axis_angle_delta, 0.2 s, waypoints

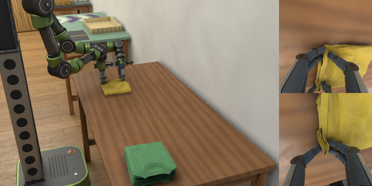R 426 56 21, 2 -18 -98, -6 -98 17, 14, tips 0 -17 146, 12 15 146, -12 14 146. L 558 37 22, -3 -20 -98, -7 -98 21, 6, tips 0 13 146, 12 -9 148, -12 -11 148. Base. Camera 62 -1904 876, 27 86 -43, 95 -31 -3

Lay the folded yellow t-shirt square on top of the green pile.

right position: 0.0 -0.3 -0.1; rotation: -1.00 0.05 0.00 2.3; gripper: 0.0; thumb: 0.0 0.6 0.0; index: 0.0 -0.4 0.1; middle: 0.0 -0.5 0.0
left position: -0.1 -0.1 -0.3; rotation: -1.00 0.08 0.00 1.1; gripper: 0.0; thumb: 0.0 -0.1 0.0; index: 0.0 0.8 -0.1; middle: 0.0 0.8 -0.1
base: 0.0 0.0 0.0
